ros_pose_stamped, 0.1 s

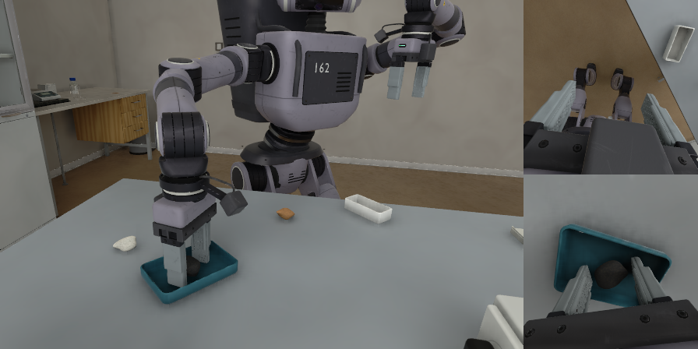R 466 -611 18, -1 0 -100, 56 -83 -1, 56. L 404 -3 252, 0 0 -100, 0 -100 0, 94. Camera 888 -777 332, -77 54 -34, 57 82 3
right_pose: {position: {x: 0.4659, y: -0.6110, z: 0.0179}, orientation: {x: -0.957, y: -0.291, z: 0.002, w: 0.002}}
right_gripper: {position: 0.0556}
left_pose: {position: {x: 0.4036, y: -0.0033, z: 0.2517}, orientation: {x: 1.000, y: 0.001, z: 0.000, w: 0.000}}
left_gripper: {position: 0.0940}

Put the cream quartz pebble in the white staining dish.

right_pose: {position: {x: 0.4649, y: -0.6108, z: 0.0349}, orientation: {x: -0.958, y: -0.287, z: 0.002, w: 0.002}}
